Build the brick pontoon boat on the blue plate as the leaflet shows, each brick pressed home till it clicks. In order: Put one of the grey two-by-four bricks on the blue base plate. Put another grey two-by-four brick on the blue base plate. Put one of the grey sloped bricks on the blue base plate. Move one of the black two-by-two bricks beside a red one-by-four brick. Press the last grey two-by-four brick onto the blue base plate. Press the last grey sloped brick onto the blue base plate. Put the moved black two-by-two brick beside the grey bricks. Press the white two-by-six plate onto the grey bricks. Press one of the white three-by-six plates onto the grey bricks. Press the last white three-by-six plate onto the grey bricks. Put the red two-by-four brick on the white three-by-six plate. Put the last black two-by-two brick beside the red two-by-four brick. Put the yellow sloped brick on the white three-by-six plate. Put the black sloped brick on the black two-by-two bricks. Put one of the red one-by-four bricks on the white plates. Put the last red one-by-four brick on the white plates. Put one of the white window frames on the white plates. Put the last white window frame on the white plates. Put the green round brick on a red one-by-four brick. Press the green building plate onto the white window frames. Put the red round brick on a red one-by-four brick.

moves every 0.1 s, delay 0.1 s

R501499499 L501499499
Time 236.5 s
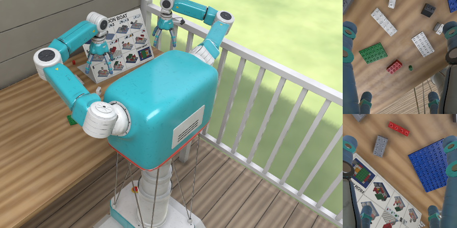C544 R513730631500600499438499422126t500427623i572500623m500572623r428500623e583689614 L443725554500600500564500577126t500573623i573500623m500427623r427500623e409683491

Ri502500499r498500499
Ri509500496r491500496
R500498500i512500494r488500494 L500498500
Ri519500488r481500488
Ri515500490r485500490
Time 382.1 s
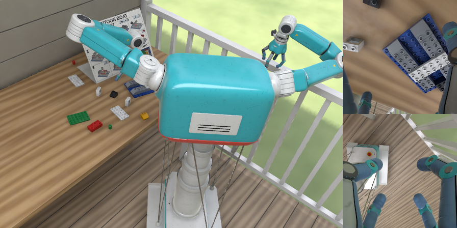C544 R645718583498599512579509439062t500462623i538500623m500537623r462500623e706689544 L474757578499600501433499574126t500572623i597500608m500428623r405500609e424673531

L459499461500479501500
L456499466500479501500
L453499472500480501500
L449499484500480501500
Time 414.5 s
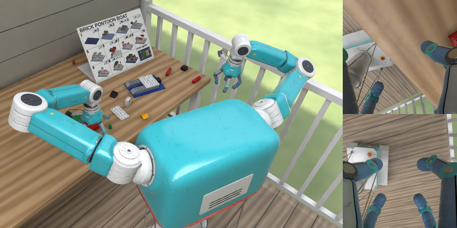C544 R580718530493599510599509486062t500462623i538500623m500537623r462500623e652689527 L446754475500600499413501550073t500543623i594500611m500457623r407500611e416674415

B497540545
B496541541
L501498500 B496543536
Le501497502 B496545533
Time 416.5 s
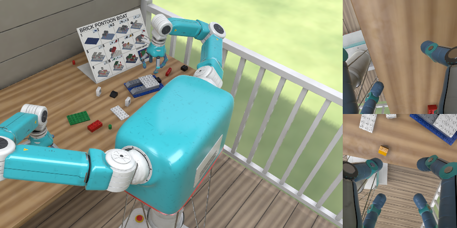C544 R504718551489599505594509532062t500462623i538500623m500537623r462500623e568689582 L410753443500600499400500505073t500543623i594500611m500457623r407500611e410673374

hold
hold
hold
hold
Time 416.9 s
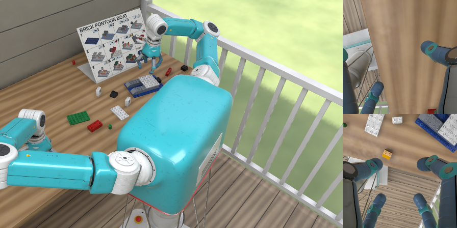C544 R497718550489599505592509537062t500462623i538500623m500537623r462500623e561689584 L409754437501600499400501500073t500543623i594500611m500457623r407500611e412673369

hold
hold
Rt500499500i502500500m500501500r498500500 B500500503
R500499499t500492502i513500502m500508502r487500502
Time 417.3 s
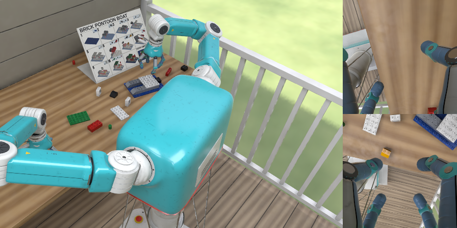C544 R499718551489599505593509536062t500462623i538500623m500537623r462500623e564689583 L409754439500600499400500502073t500543623i594500611m500457623r407500611e411673371

R499499498t500483503i535500498m500521503r464500499 L500499495
R501499502t500474501i547500491m500530500r452500491 L500499504500501500500
R503500502500501500500t500475499i544500484m500527498r456500484 L499500506
Rt500484498i528500485m500517497r478500489
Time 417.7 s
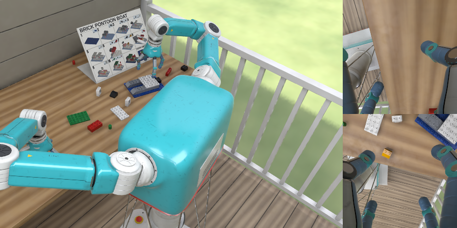C544 R498718550489599505593508537096t500446626i567500624m500555626r432500624e563689583 L409754437501600499400501501073t500543623i594500611m500457623r407500611e413673370

R502497498500500500500t500491498r489500492 L502497497
R498499500i506500495r493500495 L500499498
hold
R498502498500498500500i501500500 L501495498
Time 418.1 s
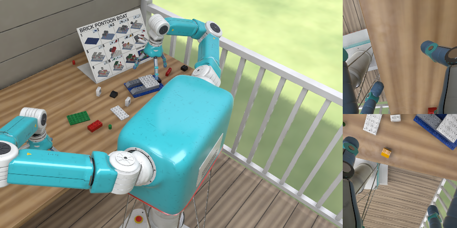C544 R499718550489599505593509536126t500429624i595500609m500572623r407500611e563689583 L409754438500600499400500502073t500543623i594500611m500457623r407500611e412673371

R493509497500496499500e493501501 L502484497
R486519497499494498500i501500500e486506501 L502474495
R479529496499493498500r498500498e479517502 L504465489
R475536494499493498500t500507500m500494500 L507460481
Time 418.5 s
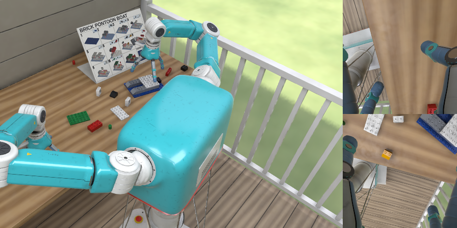C544 R495723550491599504591507541126t500428623i596500608m500572623r405500610e560690584 L409748437500600499400500502073t500543623i594500611m500457623r407500611e413671369

R473539493500493498500t500512500m500489500r499500499 L510458474
R472541493500493498500t500511500m500489500 L511460469500499500500
R472541493500493498500t500509499i501500499m500490499 L512461467
R472541493499493498500t500506499m500490499r498500498 L512462466500500500500
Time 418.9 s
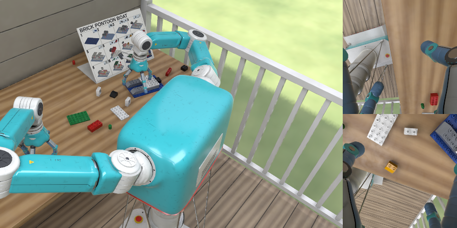C544 R484740547494600502586504550111t500438624i595500609m500562624r406500610e547702583 L413731427500600499400500501073t500543623i594500611m500457623r407500611e420664356

R472541493500493499500t500505500m500489500 L512463467
R474541494500493499500t500505500m500488500 L511466470
R477539495500493498500t500506500m500488498 L509472475500500499500
R482536496500493498500t500508500m500488495 L507480482
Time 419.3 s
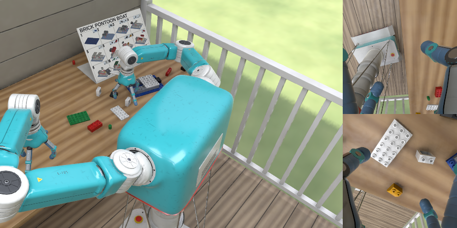C544 R471758544497600500581502559091t500445623i595500610m500550623r406500610e536714580 L417716413499600500400499501073t500543623i594500611m500457623r407500611e430661341

R490529497500494499500t500508500m500488491 L504490491500500500500
R496520499500496499500t500508500m500487490
R499509500t500507497m500495495
R500501500500499500500t500508494m500496496 L500499500
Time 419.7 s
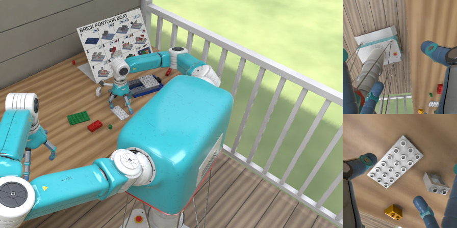C544 R466772543500600500575500566065t500455623i595500610m500534615r406500610e531721576 L419711408500600500400500501073t500543623i594500611m500457623r407500611e433662337

Rt500510491m500497498
Rt500511492m500500499
Rt500507498i500500499m500495498r499500499
Rt500499501i501500499m500499500r498500498
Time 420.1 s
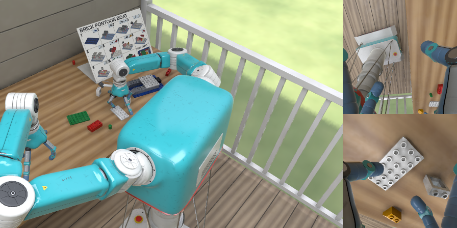C544 R466772543500600500575500566049t500467615i595500610m500530611r406500610e531721576 L419711408500600500400500501073t500543623i594500611m500457623r407500611e433661337

R501498499t500500498
Rt500501496
Rt500502498m500499500
Rt500503499i501500499m500494497r499500499
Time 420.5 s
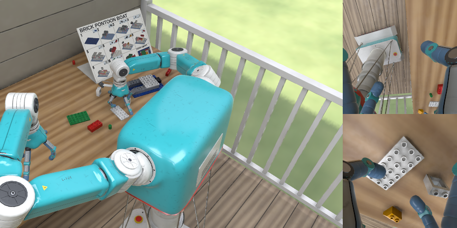C544 R466772543500600500575500566046t500469612i594500611m500528611r406500611e531721576 L419711408500600500400500501073t500543623i594500611m500457623r407500611e433661337

Rt500501500i502500498m500500499r497500497
Rt500501499i503500497m500502500
R500505497
R500513493m500502501
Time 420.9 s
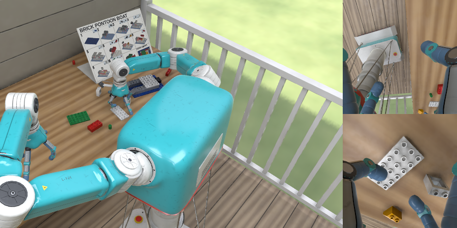C544 R466772543500600500575500566042t500471612i594500611m500527610r407500611e531721576 L419711408500600500400500501073t500543623i594500611m500457623r407500611e433661337

R501519492500499500500
R501521494i502500498
R500518497
R500513499
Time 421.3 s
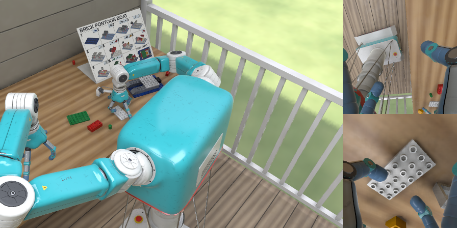C544 R466780540500600500574500567044t500471611i594500610m500529611r407500611e530725574 L419711408500600500400500501073t500543623i594500611m500457623r407500611e433661337

R501507500
R501502500i503500497
hold
Rt500504500m500498500r497500497
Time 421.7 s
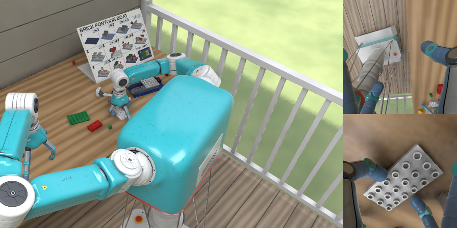C544 R466784540500600500574500567044t500471611i593500611m500529611r407500611e530727574 L419711408500600500400500501073t500543623i594500611m500457623r407500611e433661337

Rt500506500m500495500
Rt500506500
Rt500504500m500495500
Rt500503500m500495500
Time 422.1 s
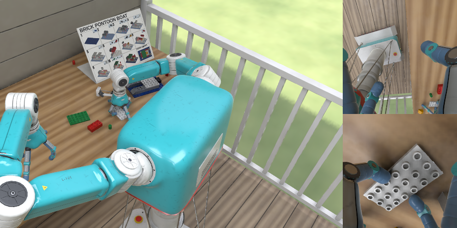C544 R466784540500600500574500567035t500477611i593500611m500525611r407500611e530727574 L419711408500600500400500501073t500543623i594500611m500457623r407500611e433661337

Rt500503500m500495500
Rt500503500m500495500
Rt500504500m500494500
Rt500505499
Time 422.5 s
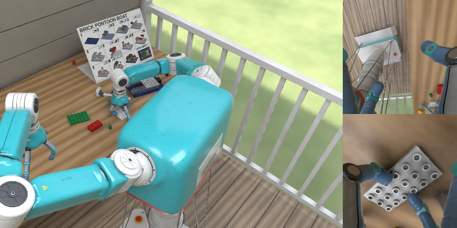C544 R466784540500600500574500567031t500478612i593500611m500523612r407500612e530727574 L419711408500600500400500501073t500543623i594500611m500457623r407500611e433661337

Rt500505499m500493499
Rt500506498m500492498
hold
Rt500506498m500491498
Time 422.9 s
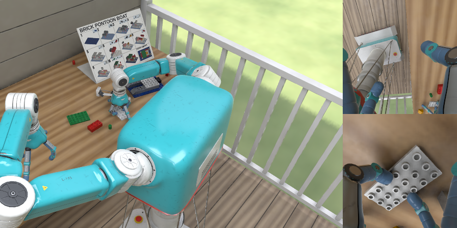C544 R466783540500600500574500567030t500479613i593500611m500523614r407500612e530726574 L419711408500600500400500501073t500543623i594500611m500457623r407500611e433661337

Rt500507498
hold
Rt500507497m500490497
Rt500508497
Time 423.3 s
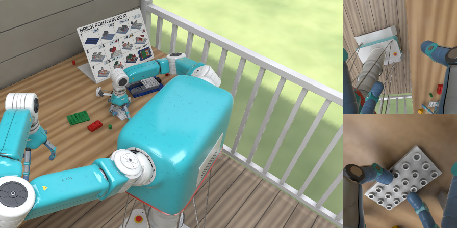C544 R466783540500600500574500567030t500480614i593500611m500523614r407500612e530726574 L419711408500600500400500501073t500543623i594500611m500457623r407500611e433661337

hold
hold
Rm500489496
Rt500509496m500494496
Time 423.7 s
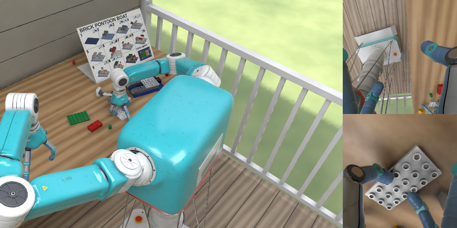C544 R466783540500600500574500567030t500480615i593500611m500523615r407500612e530726574 L419711408500600500400500501073t500543623i594500611m500457623r407500611e433661337

hold
hold
Rt500508497m500494497
Rt500508497m500495497
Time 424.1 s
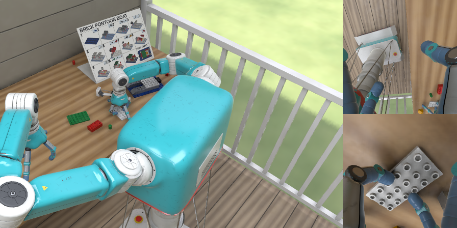C544 R465783540500600500574500567030t500482614i593500611m500525614r407500612e530726574 L419711408500600500400500501073t500543623i594500611m500457623r407500611e433662337

Rt500504496i503500498m500492496
Rt500506495i501500499m500488494r498500499
Rt500507494i497500502m500486493r502500502
Ri495500504r505500504
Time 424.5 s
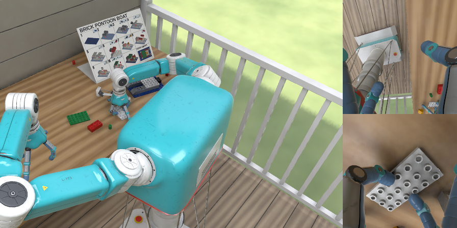C544 R466783540500600500574500567030t500482614i595500610m500526614r407500611e530726574 L419711408500600500400500501073t500543623i594500611m500457623r407500611e433662337

Ri495500504r506500504
Ri495500504r506500504
Ri494500504r504500503
Ri494500504r506500504
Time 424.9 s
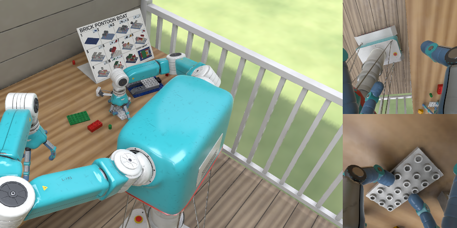C544 R466783540500600500574500567030t500482613i589500615m500525613r413500616e530726574 L419711408500600500400500501073t500543623i594500611m500457623r407500611e433661337

R501500500i494500504
R501491500i494500503r502500501
R501479501r501500501
R503468509500501501500
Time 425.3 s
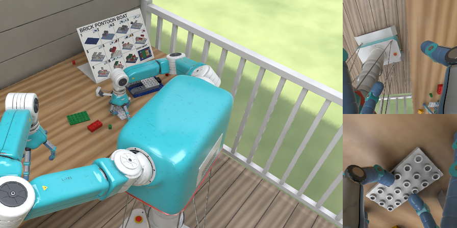C544 R466782540500600500574500567030t500482613i582500619m500525614r418500619e530726574 L419711408500600500400500501073t500543623i594500611m500457623r407500611e433662337

R508464521500503500500i496500502
R513471535500504500500i496500502r498500499
R516483545500505500500
R518492551500505500500
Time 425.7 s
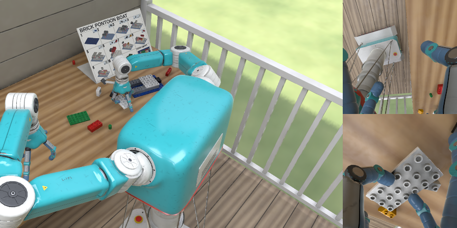C544 R469769549500600500576500564030t500482613i578500621m500525614r417500619e535718578 L419711408500600500400500501073t500543623i594500611m500457623r407500611e433661337

R519497552500504500500
R519499552500504500500
R518499551501505500500
R518501549501505500500
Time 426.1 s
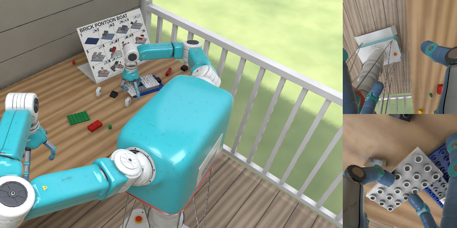C544 R477768574500600500581500558030t500482613i576500622m500525614r416500618e551711583 L419711408500600500400500501073t500543623i594500611m500457623r407500611e433661337

R517504546500504500500
R512509533500504500500
R507513518501503500500
R503511507501502500500
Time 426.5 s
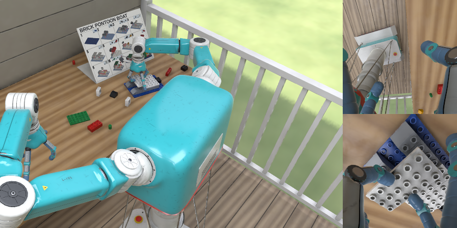C544 R483770590499600500585500553030t500482613i576500622m500525614r416500618e555709583 L419711408500600500400500501073t500543623i594500611m500457623r407500611e433661337

hold
hold
hold
R498501498500498500500
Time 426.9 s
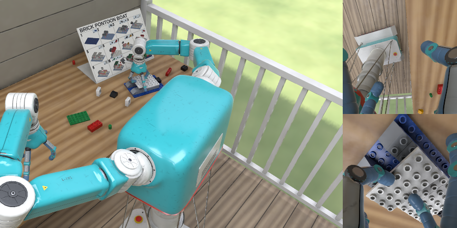C544 R483773592500600501586500552030t500482613i576500622m500525614r416500618e555711583 L419711408500600500400500501073t500543623i594500611m500457623r407500611e433661337

R497504497
R498504498499499500500
R501503500
R502503500
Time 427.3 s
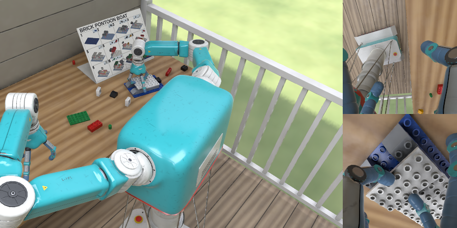C544 R482775592500600500585500553030t500482613i576500622m500525614r416500618e554712583 L419711408500600500400500501073t500543623i594500611m500457623r407500611e433661337

R501504500
hold
hold
hold
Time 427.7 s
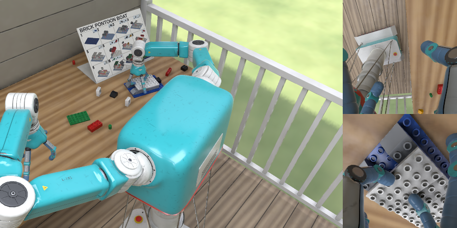C544 R483776592500600500585500553030t500482613i576500622m500525613r416500618e554712583 L419711408500600500400500501073t500543623i594500611m500457623r407500611e433661337

Rt500504496i505500498m500490495r496500497
Rt500497498i513500493m500496497r491500493
Rt500492499i515500491m500500498r492500494
Rt500492499m500502498
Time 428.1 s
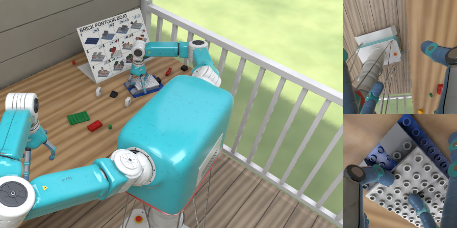C544 R483776592500600500585500553030t500481613i581500620m500525613r414500617e554712583 L419711408500600500400500501073t500543623i594500611m500457623r407500611e433662337

Rt500493499i508500494r495500496
Rt500498499i506500495
Ri505500496r497500497
R501497499r497500497
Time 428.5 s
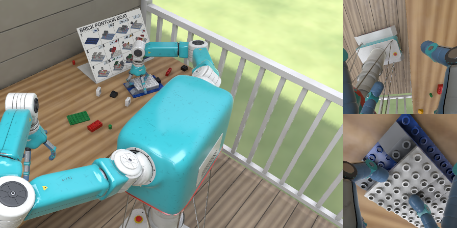C544 R483777592500600500585500553040t500473611i593500611m500526611r409500613e554712582 L419711408500600500400500501073t500543623i594500611m500457623r407500611e433661337

R501490499r496500497
R501484500501501500500t500496500m500504500r497500497
R500488500501510500500t500493505m500512509
R500495500501521501500t500488509m500513510r497500497
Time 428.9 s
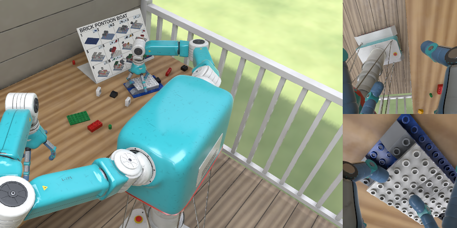C544 R483773592500600500585500553041t500473611i596500609m500527611r409500613e555711583 L419711408500600500400500501073t500543623i594500611m500457623r407500611e433661337

R500498500502526501500t500490509
R501498500502526501500
R501499499502526500500t500496502
R501499500502526500500t500499500
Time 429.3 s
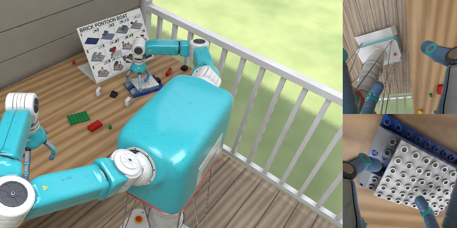C544 R483772592499600503598500521066t500461621i596500609m500540621r410500614e555711583 L419711408500600500400500501073t500543623i594500611m500457623r407500611e433661337

R501499500502526500500
R501499500502526500500
R501499499501526500500
R501499499501526500500
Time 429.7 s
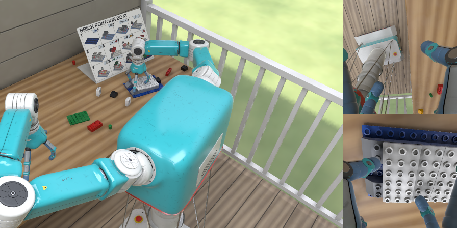C544 R483772592502600505597500477067t500460621i596500609m500540621r410500614e554712583 L419711408500600500400500501073t500543623i594500611m500457623r407500611e433661337

R500499500502526500500
R500498500502526499500
R500498500502526499500
R501499500501526499500
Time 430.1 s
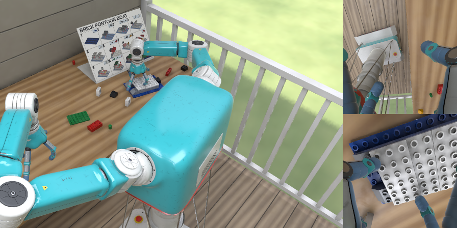C544 R483772592505600506584500445067t500460621i596500609m500540621r410500614e553713582 L419711408500600500400500501073t500543623i594500611m500457623r407500611e433661337

R501499500501526499500
R500498500501524499500
R500498500501515499500
hold
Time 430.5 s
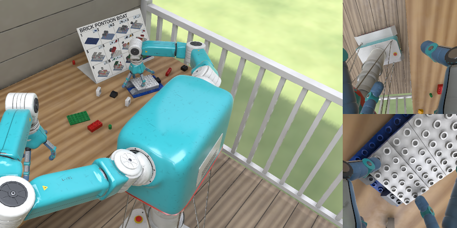C544 R483772592509599505557499418067t500460621i596500609m500540621r410500614e551714582 L419711408500600500400500501073t500543623i594500611m500457623r407500611e433661337

hold
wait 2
R501499499
R502499500
R502499500
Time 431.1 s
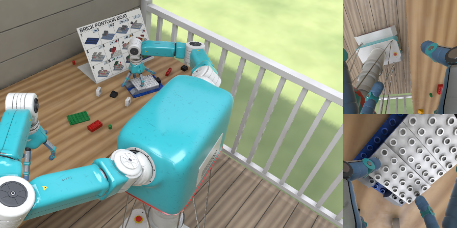C544 R483772592509599505553500415067t500460621i596500609m500540621r410500614e550714582 L419711408500600500400500501073t500543623i594500611m500457623r407500611e433661337

hold
hold
R499500500499500501500
R498502500
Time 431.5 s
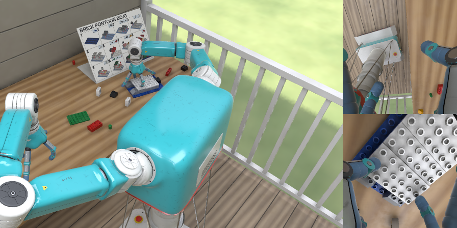C544 R483773592509599505553499415067t500460621i596500609m500540621r410500614e551714582 L419711408500600500400500501073t500543623i594500611m500457623r407500611e433661337

R499504499
R500506499
R501508499
R501510499
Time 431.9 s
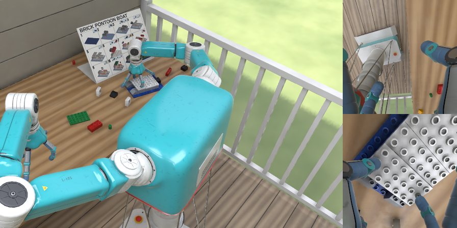C544 R483774592508600505553500415067t500460621i596500609m500540620r410500614e550715582 L419711408500600500400500501073t500543623i594500611m500457623r407500611e433661337

R501513500
R501515500
R502518499
R502519499
